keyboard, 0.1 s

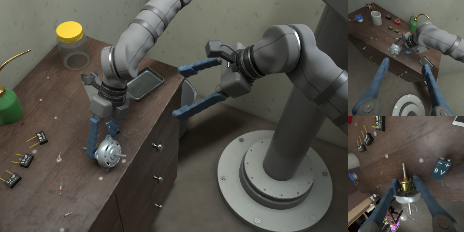R -177 851 541, -26 89 -38, 53 46 71, 42. L 35 632 550, -71 69 17, 10 -14 98, 99. Camera 884, 2 79 61, 100 -2 0

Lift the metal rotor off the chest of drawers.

R> r7 x9 L> a3 w1 j1
